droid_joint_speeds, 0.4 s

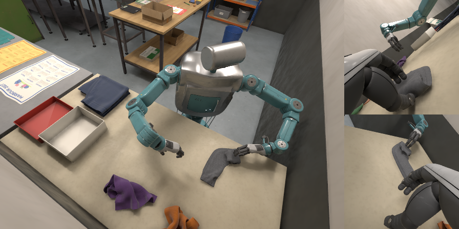R joints 90 36 -49 77 101 -97 -53, 580 -189 916, 0 0 -100, -7 100 0, 59, tips 15 10 124, 21 84 125, 4 84 125. L joints 67 72 -68 103 156 -46 -92, 494 205 829, 13 -60 -79, -17 77 -61, 34, tips 16 -24 123, 21 -72 125, 4 -74 125. Torso joints 155. Base. Camera 928 -207 1684, -62 0 -79, -9 99 7

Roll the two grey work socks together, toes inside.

[0.00, 0.00, 0.00, 0.00, 0.00, 0.00, 0.00, 0.38, 0.000, 0.000, 0.000, 0.000, 0.000, 0.000, 0.000, 0.000, 0.000, -0.07, -0.03, 0.10, 0.01, -0.07, 0.01, 0.06, 0.58, 0.000, 0.010, 0.002, 0.000, -0.008, 0.002, 0.000, -0.004, 0.002, -0.002, 0.000, 0.000, 0.000]
